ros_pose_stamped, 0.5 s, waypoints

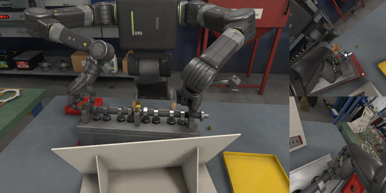R 472 -191 162, 0 1 -100, 57 -82 -1, 2, tips 17 34 106, 19 57 108, 6 45 63, -10 42 56, -22 41 51. L 468 200 161, 0 -1 -100, 100 8 0, 3, tips 18 -34 106, 18 -57 108, 7 -45 62, -10 -43 55, -22 -42 51. Base. Camera 1079 128 582, -86 -13 -50, -13 99 -2
right_pose: {position: {x: 0.4716, y: -0.1911, z: 0.1616}, orientation: {x: -0.954, y: -0.300, z: -0.002, w: 0.003}}
right_gripper: {position: 0.0024}
right_thumb: {thumb_x: 0.0175, thumb_y: 0.0336, thumb_z: 0.1063}
right_index: {index_x: 0.0188, index_y: 0.0572, index_z: 0.1082}
right_middle: {middle_x: 0.0063, middle_y: 0.0446, middle_z: 0.0627}
right_ring: {ring_x: -0.0098, ring_y: 0.0423, ring_z: 0.0564}
right_little: {little_x: -0.0217, little_y: 0.0409, little_z: 0.0514}
left_pose: {position: {x: 0.4684, y: 0.2005, z: 0.1613}, orientation: {x: 0.679, y: 0.734, z: -0.004, w: 0.003}}
left_gripper: {position: 0.0027}
left_thumb: {thumb_x: 0.0180, thumb_y: -0.0337, thumb_z: 0.1063}
left_index: {index_x: 0.0184, index_y: -0.0573, index_z: 0.1081}
left_middle: {middle_x: 0.0066, middle_y: -0.0455, middle_z: 0.0625}
left_ring: {ring_x: -0.0100, ring_y: -0.0432, ring_z: 0.0555}
left_little: {little_x: -0.0220, little_y: -0.0422, little_z: 0.0506}
base: {forward: 0.0000, left: 0.0000, turn_left: 0.000}

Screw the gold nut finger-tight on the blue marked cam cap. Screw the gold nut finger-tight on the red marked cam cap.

right_pose: {position: {x: 0.4696, y: -0.1891, z: 0.1613}, orientation: {x: -1.000, y: -0.007, z: 0.002, w: 0.000}}
right_gripper: {position: 0.0000}
right_thumb: {thumb_x: 0.0177, thumb_y: 0.0392, thumb_z: 0.1030}
right_index: {index_x: 0.0196, index_y: 0.0485, index_z: 0.1030}
right_middle: {middle_x: 0.0063, middle_y: 0.0441, middle_z: 0.0634}
right_ring: {ring_x: -0.0099, ring_y: 0.0424, ring_z: 0.0562}
right_little: {little_x: -0.0213, little_y: 0.0409, little_z: 0.0513}
left_pose: {position: {x: 0.4677, y: 0.2015, z: 0.1612}, orientation: {x: 0.863, y: 0.504, z: 0.000, w: 0.001}}
left_gripper: {position: 0.0000}
left_thumb: {thumb_x: 0.0183, thumb_y: -0.0407, thumb_z: 0.1031}
left_index: {index_x: 0.0195, index_y: -0.0499, index_z: 0.1042}
left_middle: {middle_x: 0.0067, middle_y: -0.0455, middle_z: 0.0624}
left_ring: {ring_x: -0.0103, ring_y: -0.0427, ring_z: 0.0556}
left_little: {little_x: -0.0214, little_y: -0.0417, little_z: 0.0510}
base: {forward: 0.0001, left: -0.0001, turn_left: 0.000}
